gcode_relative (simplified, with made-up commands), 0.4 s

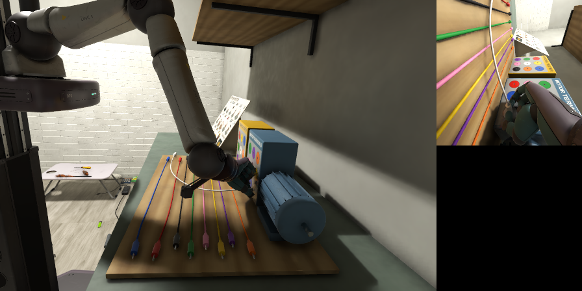R 665 -51 862, 72 16 -68, -9 99 14, 2, tips 17 35 106, 18 59 110, 6 45 63, -10 44 56, -22 42 51. Base. Camera 557 -652 1154, 0 97 -26, 100 1 6

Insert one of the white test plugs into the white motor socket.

G91 G1 X-18.0 Y-1.6 Z-1.2 A0.0 B0.0 C0.0 S9.2
M100 (thumb) 0.9 -3.3 -0.4
M100 (index) -1.0 5.3 -1.7
M100 (middle) 0.0 -1.0 5.9
M100 (ring) 0.3 -2.4 5.2
M100 (little) 0.8 -2.2 6.1
